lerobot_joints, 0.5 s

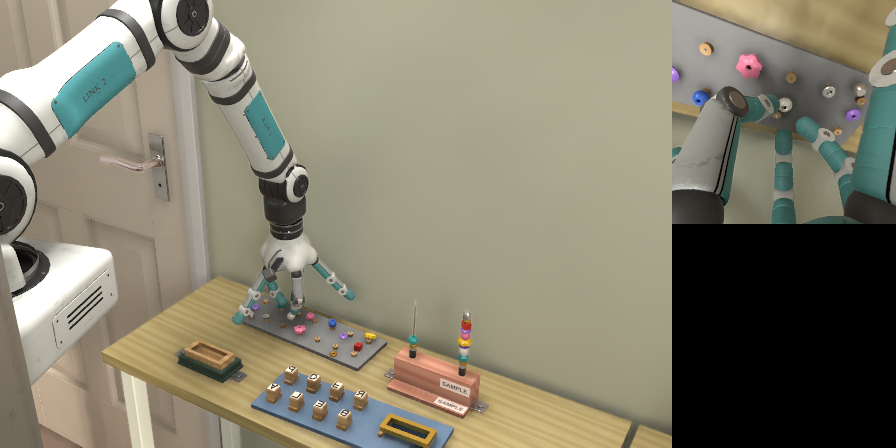R joints 19 59 91 0 28 -55, 600 -185 48, 4 -2 -100, 81 59 2, 25, tips 0 -20 147, 111 -36 131, 12 16 146, -12 16 147, -107 -35 135. Torso joints 814. Base. Camera -585 -613 832, 86 25 -44, 28 -96 0
{"j1.pos": 18.9, "j2.pos": 58.8, "j3.pos": 91.1, "j4.pos": -0.2, "j5.pos": 27.8, "j6.pos": -55.0, "grip.pos": 16, "thumb_x.pos": 0.0, "thumb_y.pos": -20.2, "thumb_z.pos": 146.7, "index_x.pos": 111.1, "index_y.pos": -36.1, "index_z.pos": 130.8, "middle_x.pos": 12.2, "middle_y.pos": 16.0, "middle_z.pos": 146.3, "ring_x.pos": -12.3, "ring_y.pos": 16.4, "ring_z.pos": 146.8, "little_x.pos": -106.8, "little_y.pos": -34.7, "little_z.pos": 134.6, "t1.pos": 813.5, "forward.pos": 0.0, "left.pos": 0.0, "turn_left.pos": 0.0}

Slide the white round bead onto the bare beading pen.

{"j1.pos": 18.7, "j2.pos": 61.6, "j3.pos": 89.5, "j4.pos": -0.1, "j5.pos": 26.5, "j6.pos": -55.0, "grip.pos": 16, "thumb_x.pos": 0.0, "thumb_y.pos": -20.3, "thumb_z.pos": 146.7, "index_x.pos": 113.0, "index_y.pos": -37.0, "index_z.pos": 129.2, "middle_x.pos": 12.5, "middle_y.pos": 16.8, "middle_z.pos": 146.3, "ring_x.pos": -12.3, "ring_y.pos": 16.5, "ring_z.pos": 146.8, "little_x.pos": -109.5, "little_y.pos": -35.7, "little_z.pos": 132.0, "t1.pos": 813.5, "forward.pos": -0.2, "left.pos": 0.2, "turn_left.pos": 0.0}
